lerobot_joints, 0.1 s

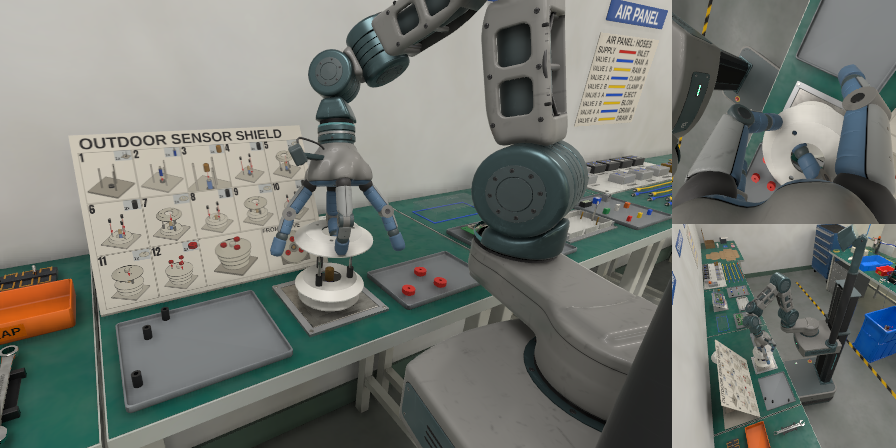R joints 4 -32 8 122 -30 64 64, 385 180 132, -36 6 -93, 91 -18 -36, 15, tips 0 -16 154, 97 0 156, 0 18 155, -97 0 155. Torso joints 538. Base. Camera -136 396 411, 85 -34 -40, -35 -94 5
{"j1.pos": 3.9, "j2.pos": -31.6, "j3.pos": 7.6, "j4.pos": 122.3, "j5.pos": -30.4, "j6.pos": 64.2, "j7.pos": 64.4, "grip.pos": 9, "thumb_x.pos": 0.0, "thumb_y.pos": -15.9, "thumb_z.pos": 154.1, "index_x.pos": 97.5, "index_y.pos": 0.0, "index_z.pos": 155.5, "middle_x.pos": 0.0, "middle_y.pos": 17.8, "middle_z.pos": 155.3, "ring_x.pos": -97.5, "ring_y.pos": 0.0, "ring_z.pos": 155.5, "t1.pos": 538.2, "forward.pos": 0.0, "left.pos": 0.0, "turn_left.pos": 0.0}

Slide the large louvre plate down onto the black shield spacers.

{"j1.pos": 3.6, "j2.pos": -32.6, "j3.pos": 10.2, "j4.pos": 123.7, "j5.pos": -28.0, "j6.pos": 60.4, "j7.pos": 62.3, "grip.pos": 0, "thumb_x.pos": 0.0, "thumb_y.pos": -9.9, "thumb_z.pos": 151.1, "index_x.pos": 97.2, "index_y.pos": 0.0, "index_z.pos": 155.6, "middle_x.pos": 0.0, "middle_y.pos": 2.8, "middle_z.pos": 146.3, "ring_x.pos": -97.2, "ring_y.pos": 0.0, "ring_z.pos": 155.6, "t1.pos": 538.2, "forward.pos": 0.0, "left.pos": 0.0, "turn_left.pos": 0.0}
